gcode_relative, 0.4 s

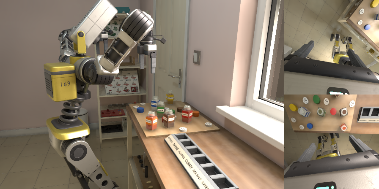R 295 -225 306, 5 4 -100, -17 -98 -5, 110. L 280 260 360, 0 0 -100, 0 -100 0, 110. Base. Camera -340 -1083 452, 56 79 -25, 82 -58 0

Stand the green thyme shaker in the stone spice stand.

T1 G91 G1 X12.7 Y-54.1 Z0.3 A6.2 B-1.7 C-14.6 S110.0
